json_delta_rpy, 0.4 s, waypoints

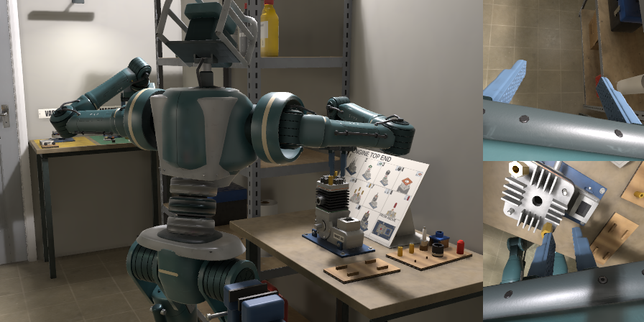R 454 -204 249, 0 0 -100, 13 -99 0, 24. L 339 531 421, 46 49 -74, 72 -69 0, 95. Base. Camera -1178 -864 612, 83 52 -18, 53 -85 -1

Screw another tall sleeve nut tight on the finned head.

{"right": {"position": {"x": -3.8, "y": -93.4, "z": -37.6}, "rotation": {"roll": 0.2, "pitch": -0.1, "yaw": 31.2}, "grip": 0.30}, "left": {"position": {"x": -0.2, "y": -1.0, "z": 0.6}, "rotation": {"roll": 0.1, "pitch": 0.0, "yaw": 0.0}}, "base": {"forward": -0.2, "left": -0.1, "turn_left": 0.0}}
